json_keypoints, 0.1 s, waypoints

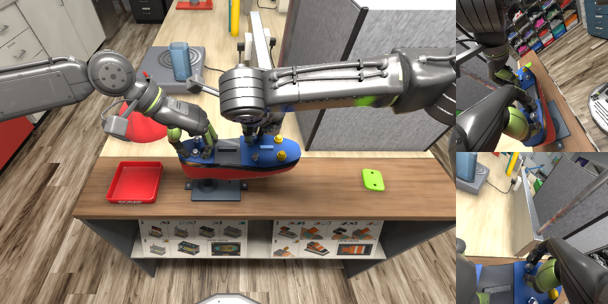R 474 -62 1006, 3 -1 -100, 87 -50 4, 24, tips 15 27 125, 24 66 126, 6 67 126, -10 40 66, -22 39 60. L 422 74 1006, -1 -4 -100, -9 100 -4, 23, tips 15 -28 124, 23 -66 125, 6 -66 125, -10 -40 66, -22 -39 59. Base. Head 0 50. Camera 100 1 1392, 64 0 -77, 0 -100 0
{"right": {"points": [469.9, -60.5, 1125.6, 454.9, -51.2, 1004.8, 493.2, -73.3, 1006.5], "thumb": [14.7, 27.2, 124.6], "index": [23.5, 66.3, 125.7], "middle": [6.1, 66.6, 125.7], "ring": [-9.9, 40.2, 65.8], "little": [-21.7, 39.0, 59.6]}, "left": {"points": [423.5, 79.0, 1126.1, 420.3, 95.6, 1005.4, 424.1, 52.6, 1007.1], "thumb": [15.4, -27.9, 124.0], "index": [23.5, -65.8, 125.0], "middle": [6.4, -66.4, 124.6], "ring": [-9.8, -40.2, 66.0], "little": [-21.6, -39.3, 59.2]}, "base": [0.0, 0.0, 0.000], "head": [-0.001, 0.872]}

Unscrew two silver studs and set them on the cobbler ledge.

{"right": {"points": [470.4, -59.8, 1124.9, 455.5, -50.8, 1004.2, 493.1, -72.4, 1005.8], "thumb": [14.8, 27.0, 124.7], "index": [23.5, 66.1, 125.6], "middle": [6.1, 66.5, 125.8], "ring": [-10.0, 39.2, 65.1], "little": [-21.5, 38.9, 59.7]}, "left": {"points": [423.4, 79.7, 1125.4, 420.1, 96.2, 1004.7, 424.1, 54.4, 1006.2], "thumb": [15.5, -28.3, 124.1], "index": [23.4, -64.7, 125.0], "middle": [6.4, -65.5, 124.5], "ring": [-9.9, -40.2, 66.1], "little": [-21.4, -39.3, 58.4]}, "base": [-0.1, 0.1, 0.001], "head": [0.008, 0.869]}
